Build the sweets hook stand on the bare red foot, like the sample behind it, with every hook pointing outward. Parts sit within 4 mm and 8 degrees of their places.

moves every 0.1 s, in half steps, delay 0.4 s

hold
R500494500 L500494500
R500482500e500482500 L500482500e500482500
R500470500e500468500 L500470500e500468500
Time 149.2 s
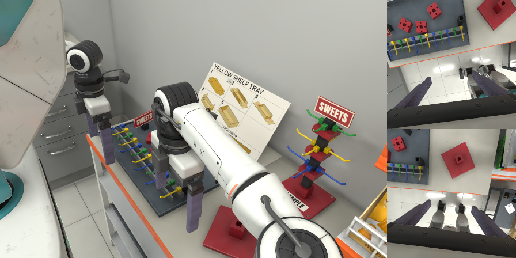C535 R492627361500600500555500416128e529571296 L437629411500600500555500416128e363562424

R500470500e500466500 L500470500e500466500
R500482500e500480500 L498482499e500480500
L500494500
hold
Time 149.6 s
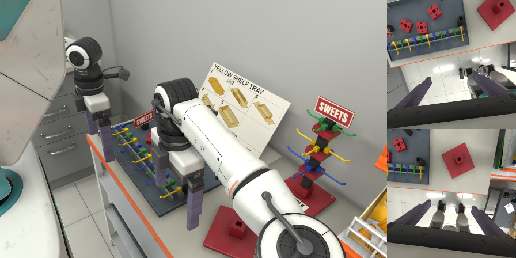C535 R492624361500600500555500416128e529570296 L437626411500600500555500416128e363560424

hold
hold
B500500499
B501500491
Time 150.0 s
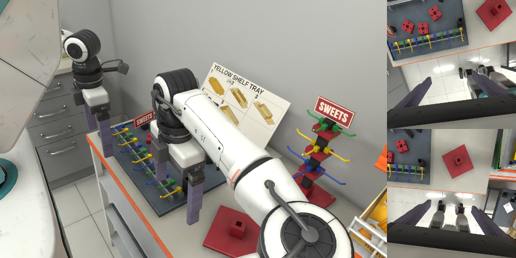C535 R492620361500600500555500416128e529565296 L437623411500600500555500416128e363555424

B504500477
B507500460
R503500499 L504500500 B509500447
R503500497 B510499437
B511499433
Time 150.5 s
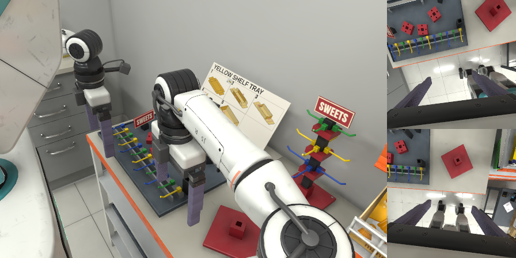C535 R493620360500600500553500415128e529565295 L439622411500600500553500415128e364555424

B511499432
B510500437
B509500446
B507500459
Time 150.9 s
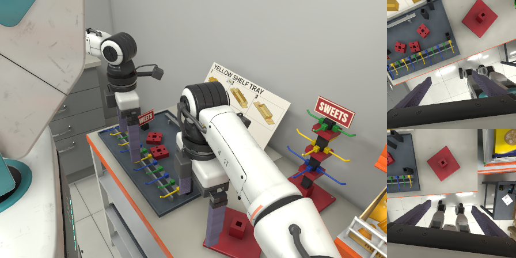C535 R506620348500600500538500408128e529565280 L461622408500600500538500408128e387555433

B504499474
R497500501
R497500503 L496500500
hold
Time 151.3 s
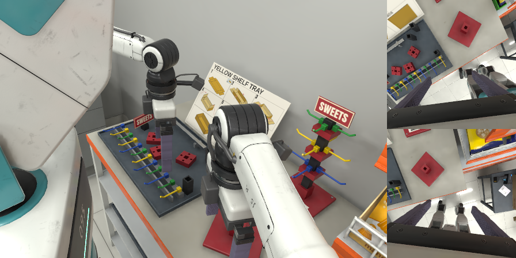C535 R517620334500600500521500402128e527565262 L483622401500600500521500402128e416555439

hold
L502500501
hold
hold
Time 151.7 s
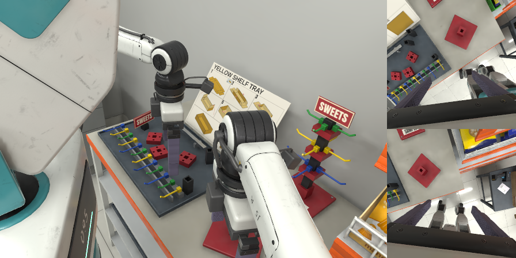C535 R518620331500600500518500402128e526565257 L487622399500600500518500402128e423555439

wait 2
L502500505
L506500511501500498500
L509500519502502496500e491504500
L509500528502502496500e489504500
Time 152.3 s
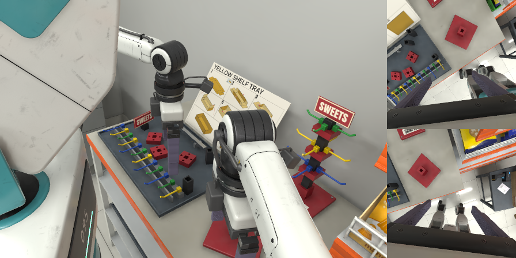C535 R518620331500600500518500402128e526565258 L486622399500600500518500402128e423555439

L513500536502502496500e488508501
L514500543502504495500e486514503
L515502550504504495500e483514504
L514504558506506496500e483514504
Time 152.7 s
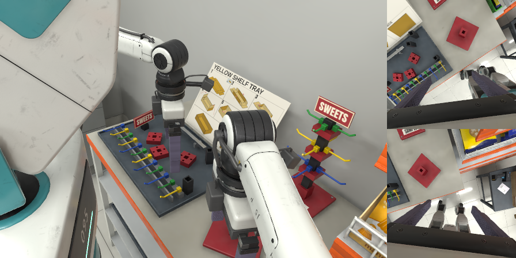C535 R518620331500600500518500402128e526565258 L488623402502600500517500401128e422556440

L513508565506506496500e483518504
L513510571506506496500e483520504
L509514574508508497500e485524504
L505518579510510498500e485526504
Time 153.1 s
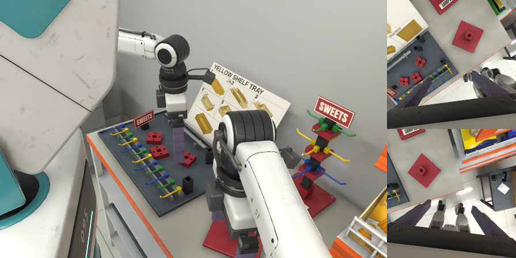C535 R518620331500600500518500402128e526565257 L491623412505600502514501401128e419559440

L501522581509512500500e485528504
L497526582510514502500e491532505
L494532583510514507500e495534507
L490538583509516508500e498534505
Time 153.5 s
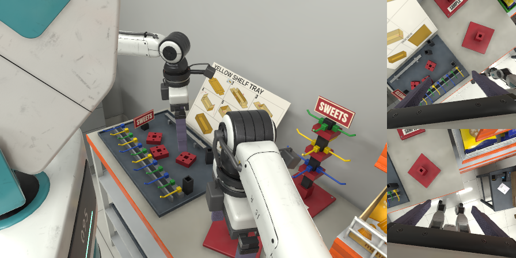C535 R518620331500600500518500402128e526565257 L493626428508600506508505401128e415564441

L487540579511520509500e502534505
L486540577512522512500e508534506
L485542574511522514500e510530507
L484544572512524518500e515526505
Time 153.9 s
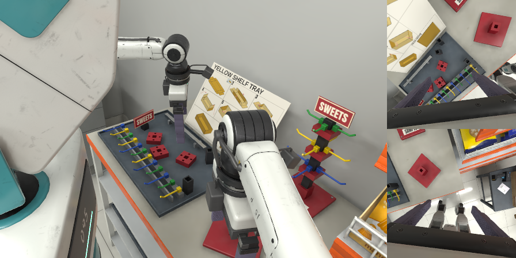C535 R518620331500600500518500402128e526565257 L492632446506599511498511401128e413571442

L483540569513526519500e517524505
L480538565513526521500
L480530565512526523500
L481526564513526525500
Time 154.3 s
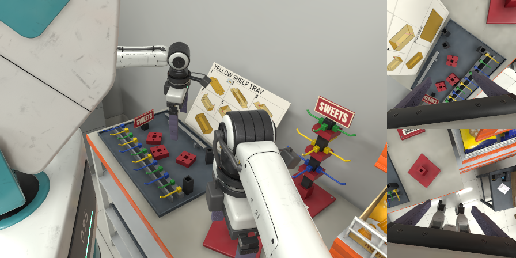C535 R518620331500600500518500402128e526565257 L489641463499598518480517404128e414578443

L482518560513526525500e523514502
L481510559512526527500e523512503
Re498498499 L480504557512524527500e525500502
Re498500499 L482498556512522527500e523496502
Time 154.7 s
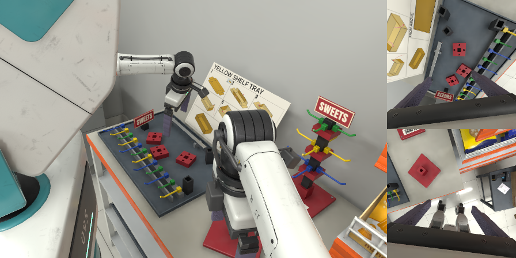C535 R518620331500600500518500402128e526565258 L485649477487595528458520412128e419583444

L480490561514524528500e523494503
Re498498499 L476484564514524532500e526492500
L482480551510518526500e521494503
L484478541508514521500e514496502
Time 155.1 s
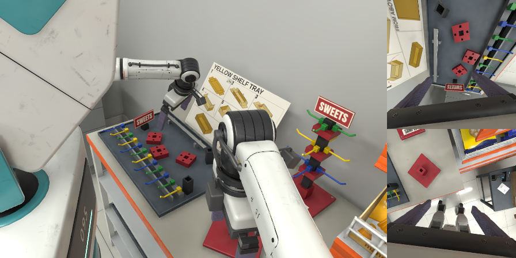C535 R518620331500600500518500402128e526565257 L481651489476590538440517422128e424586445

Re499498502 L485480535508512521500e513494499
L488480532507510518500e511494500
L491480526507508514500e509496500
Re501508503 L491484520504506511500e504494500
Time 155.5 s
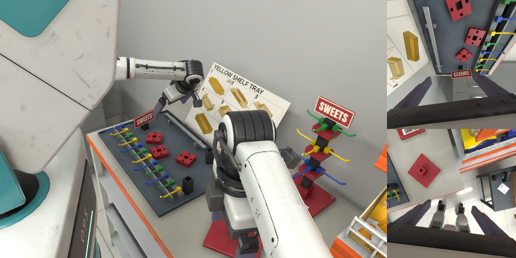C535 R518620331500600500518500402128e526564257 L477647501465580549426508434128e429584445

L492490514503504508500
L497494507
L499498502
hold
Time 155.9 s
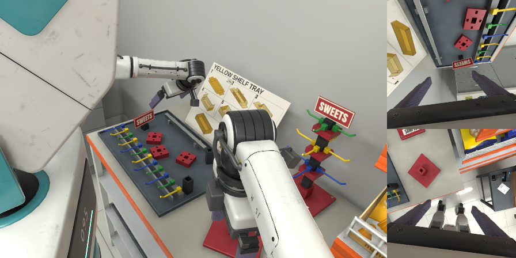C535 R518620331500600500518500402128e526564257 L474643507459573555420502439128e431583445

hold
R485500485 L505498502500500500460
R469500467 L510500507500500500460
R459500438500504500500 L519520512502500501460
R460500412500508500500 L525546518502500501460
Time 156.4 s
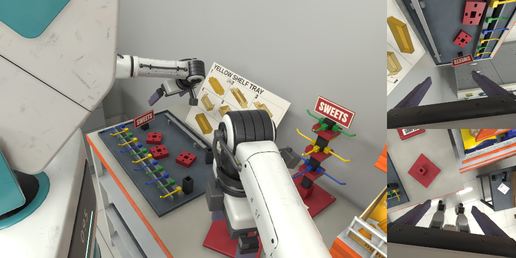C535 R518620331500600500518500402128e526565258 L473642509458571557420500440128e432583445

R478500396500512500500 L533574523500500500460
R501500389499514502500 L538590528500502500460
R520500391498514504500e477510387 L534592526500502500473
R528500396497514501500 L530584522
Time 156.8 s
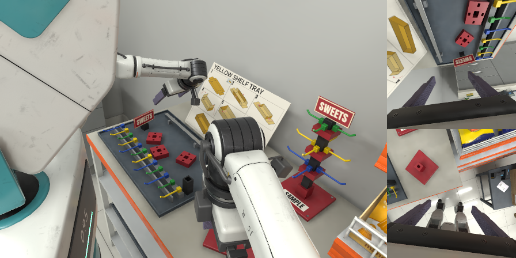C535 R513620326500600500518500402128e527565251 L475642510458571557420500440103e435583445

R529500419497512501500 L519562512
R524500445499508502500 L508542506
R512500473497504501500 L503522503
R504500491498502499500 L502510501
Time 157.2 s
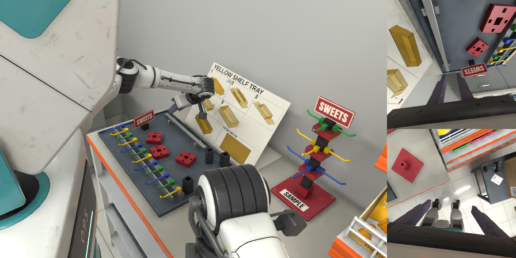C535 R511620301500600501507501400128e524567228 L483661516457570557420499440032e450588442

hold
hold
hold
hold
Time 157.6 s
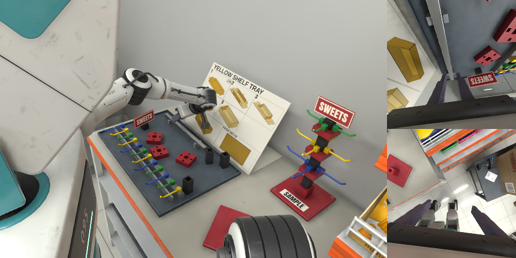C535 R516620288500600501501501400128e519569215 L485671518457570557420499440032e457594439

hold
L502520501
L504538502
L504544502
L502540501500500500468
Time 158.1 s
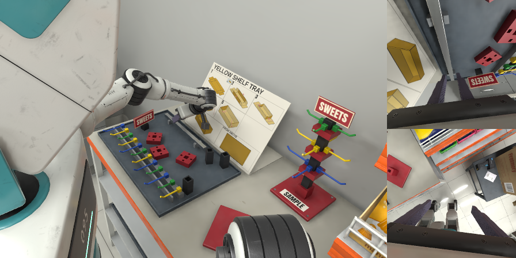C535 R516620288500600500501500400128e519569215 L485672518458571557419500441032e457594439

L500526500
L500512500
hold
hold
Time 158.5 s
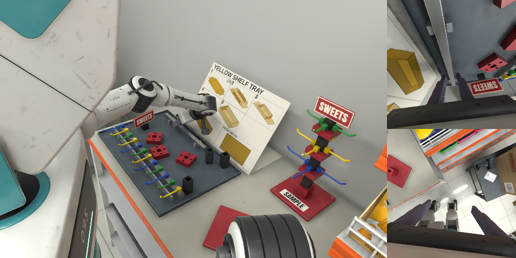C535 R516620288500600500501500400128e519569215 L486679518458571557420500441032e461599437

hold
hold
hold
L500478500e492476508
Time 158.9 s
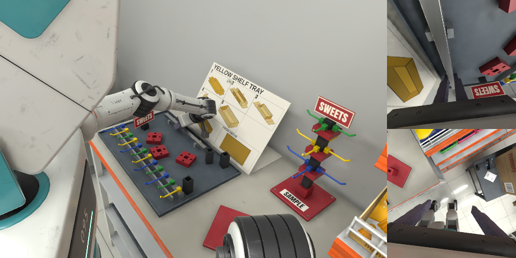C535 R516620288500600500501500400128e519569215 L486682518458571557420500441016e463601435

L502456496500502500500
L506438476493504495500
L510430452487510490500
L517436422478516486500
L527452389468522484500
L533466370462526481500
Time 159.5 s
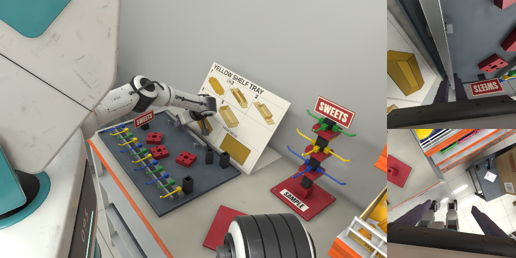C535 R516620288500600500501500400128e519569215 L486677518458571557419500441016e461597437

L534474362460528482500
L533478360456528485500
L536478358455528487500
L540478358455528489500
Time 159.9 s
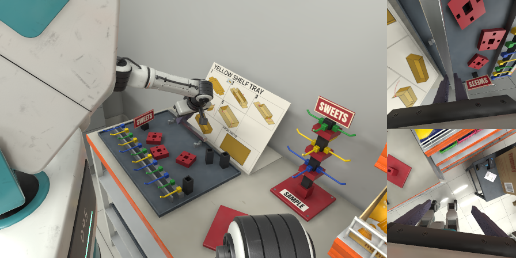C535 R516620288500600500501500400128e519569215 L489666505470580552414500449016e441586444

L545476358454528491500
Re500502500 L548474360453530493500e522490501
L552474361452530494500e538488499
L558470364453530497500e554488495
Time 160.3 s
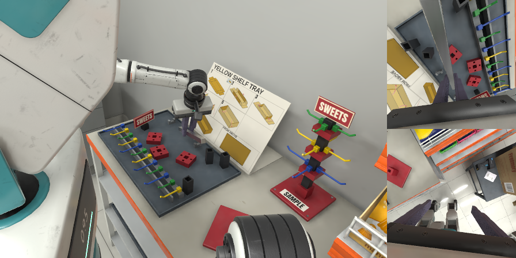C535 R516620288500600500501500400128e519569215 L497659471492596526404500471016e429584445

L560470367452528499500
L562468368454528501500
L563470371455530504500
L564468375456530507500
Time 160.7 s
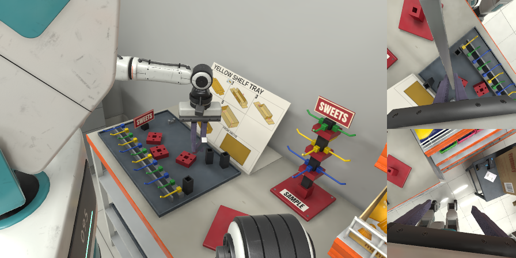C535 R516620288500600500501500400128e520569215 L506655445499600498400499490016e432582445

L565468378457528509500e619506454
L561472387460524511500e612508444
L552482401465522511500
L535500430475516507500
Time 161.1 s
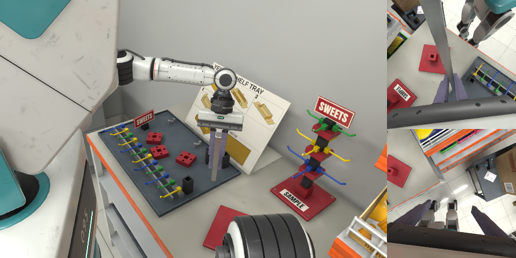C535 R516620288500600500501500400128e520570215 L519649417495593465401499512016e450582442

L518518464488508503500
L506520487
L501512498
L499504502500500500500
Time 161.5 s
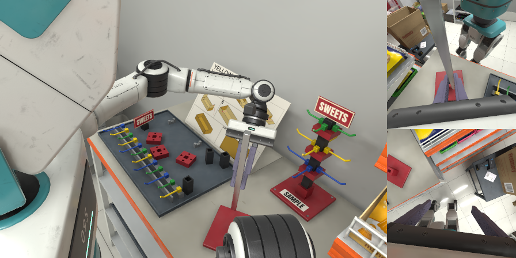C535 R516620288500600500501500400128e520569215 L534642389476575438406499535016e475584431

hold
L500500500
hold
hold
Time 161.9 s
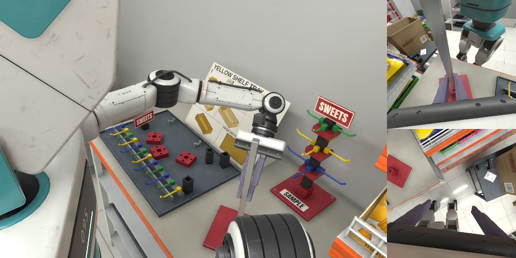C535 R516620288500600500501500400128e520570215 L536645384473571435408500538016e480588426

hold
L502504501
L504508502
L502510501
L499508502501500498500
L500508500
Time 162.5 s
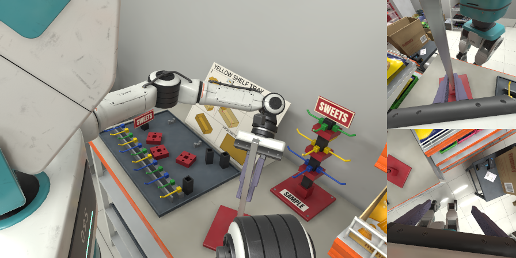C535 R516620288500600500501500400128e520570215 L536646384472571435408499539016e480588426

L500510500
L500510500
L500506500
hold
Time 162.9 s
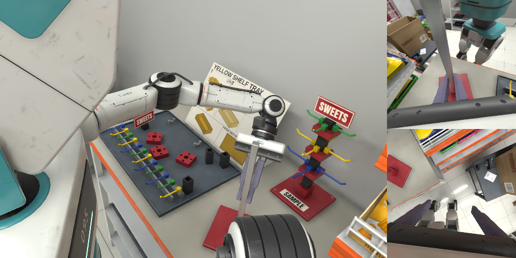C535 R516620288500600500501500400128e520570215 L536648384473571435408500539016e480589426

hold
L500518500
L500536500
L501536503
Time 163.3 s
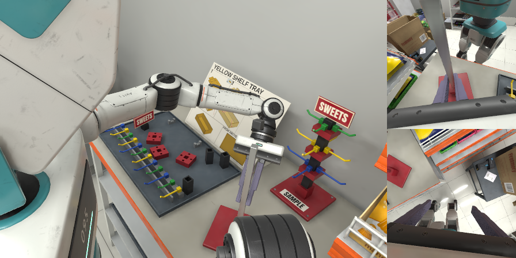C535 R516620288500600500501500400128e520570215 L536650384473571435408500539016e480590426

L500526500500500500517
L500514500
L500506500
hold
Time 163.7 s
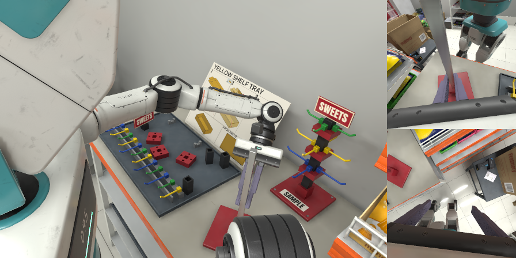C535 R516620288500600500501500400128e520570215 L536654384473571435408500539016e481592425

hold
hold
hold
L505484513e508486497
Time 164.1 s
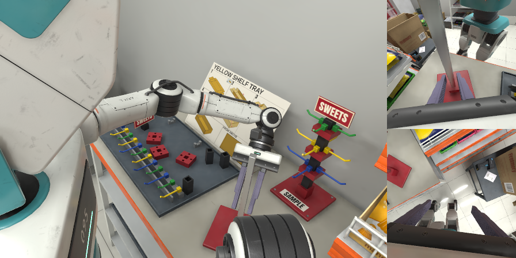C535 R516620288500600500501500400128e520570215 L536658384473571435408500539033e481594425

L506470531500500500513
L488468558503508499500
L460476581505516498500
L429494591508524497500
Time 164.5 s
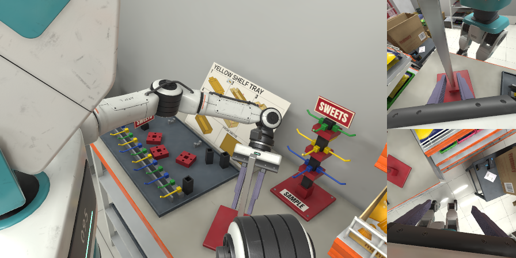C535 R516620288500600500501500400128e520570215 L536657384473571435408500539033e481594425

L406512590510528493500e441486550
L394526587511532494500e423486551
L394532582511532494500e423488545
L402536575510530493500
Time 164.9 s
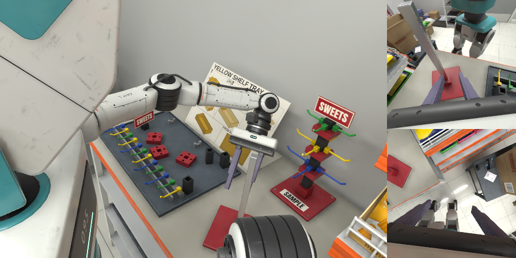C535 R516620288500600500501500400128e520570215 L531651398469573439411500546046e480590426

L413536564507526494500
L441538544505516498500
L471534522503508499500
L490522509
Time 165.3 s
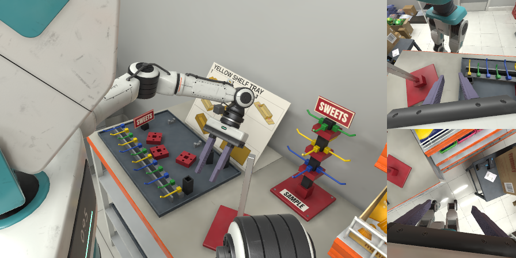C535 R516620288500600500501500400128e520569215 L511656415461579452422500563046e465587437

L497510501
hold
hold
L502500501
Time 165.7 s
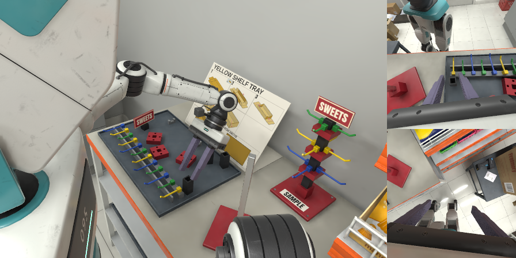C535 R516620288500600500501500400128e520569215 L498665425458582461431500573046e455588441

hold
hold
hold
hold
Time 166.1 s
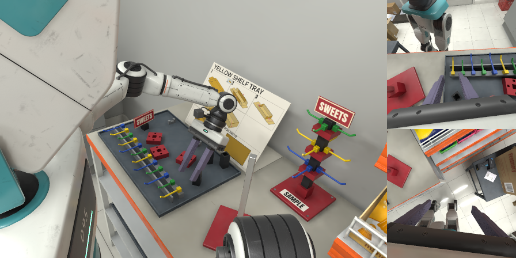C535 R516620288500600500501500400128e520569215 L497666425458582461431500573046e455589441

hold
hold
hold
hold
